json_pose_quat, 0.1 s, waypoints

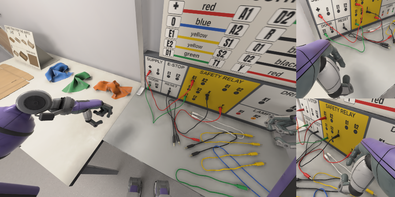R 251 -428 1009, 0 47 -88, 100 0 1, 11, tips 17 28 107, 17 66 108, 6 43 74, -10 40 66. L 328 185 960, -29 -37 -88, -77 64 -1, 11, tips 17 -29 107, 17 -66 108, 7 -44 74, -10 -40 66. Base. Head 0 52. Camera 137 -1 1361, 62 0 -79, 0 -100 0
{"right": {"position": [0.251, -0.428, 1.009], "rotation": [0.170, -0.684, -0.687, -0.174], "gripper": 0.011, "thumb": [0.017, 0.028, 0.107], "index": [0.017, 0.066, 0.108], "middle": [0.006, 0.043, 0.074], "ring": [-0.010, 0.040, 0.066]}, "left": {"position": [0.328, 0.185, 0.960], "rotation": [0.216, 0.411, -0.879, 0.107], "gripper": 0.011, "thumb": [0.017, -0.029, 0.107], "index": [0.017, -0.066, 0.108], "middle": [0.007, -0.044, 0.074], "ring": [-0.010, -0.040, 0.066]}, "base": [0.000, 0.000, 0.000], "head": [0.000, 0.907]}

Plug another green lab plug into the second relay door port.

{"right": {"position": [0.252, -0.427, 1.010], "rotation": [0.172, -0.688, -0.684, -0.172], "gripper": 0.012, "middle": [0.006, 0.044, 0.073], "ring": [-0.010, 0.040, 0.065]}, "left": {"thumb": [0.017, -0.028, 0.106], "middle": [0.007, -0.043, 0.073]}, "base": [0.000, 0.008, -0.120], "head": [0.003, 0.899]}
